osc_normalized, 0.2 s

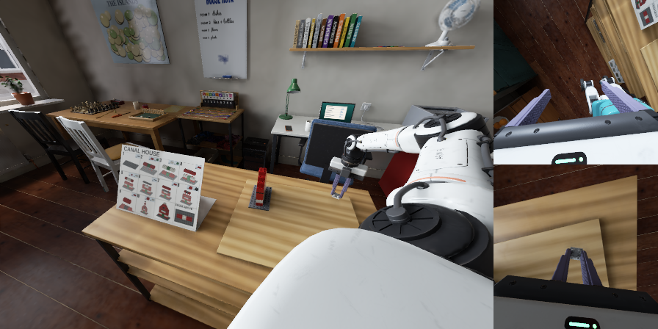R 178 -768 70, 0 -1 -100, -100 -7 0, 25. L 358 257 494, 0 0 -100, 0 -100 0, 128. Base. Head -49 33. Camera 128 -67 596, 55 -64 -55, -76 -65 0

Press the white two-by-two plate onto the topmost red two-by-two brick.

[0.225, 0.154, 0.135, 0.002, 0.008, 0.086, 1.00, 0.000, 0.000, 0.000, 0.000, 0.000, 0.000, -1.00, 0.000, 0.000, 0.000, 0.000, 0.000]
